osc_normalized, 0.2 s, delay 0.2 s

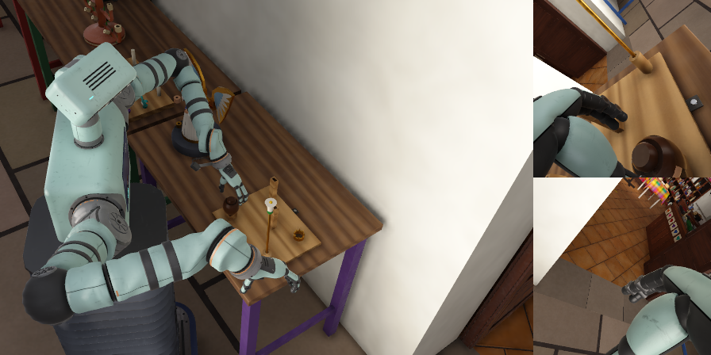R 374 -423 490, 0 0 -100, 100 0 0, 81, tips 13 -10 103, 18 89 104, 3 90 105. L 369 156 112, 0 0 -100, -72 69 0, 68, tips 13 1 105, 20 -79 106, 6 -80 105. Base. Camera 221 -992 1433, 15 67 -73, 99 -15 6

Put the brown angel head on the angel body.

[0.000, 0.000, 0.000, 0.000, 0.000, 0.000, -1.00, 0.000, 0.000, 0.000, 0.000, 0.000, 0.000, 0.000, 0.000, 0.000, 0.000, 0.002, -0.026, 0.000, 0.000, 0.000, -0.65, -0.002, -0.012, 0.003, 0.000, 0.012, 0.000, 0.000, 0.020, 0.002, 0.000, 0.000, 0.000]
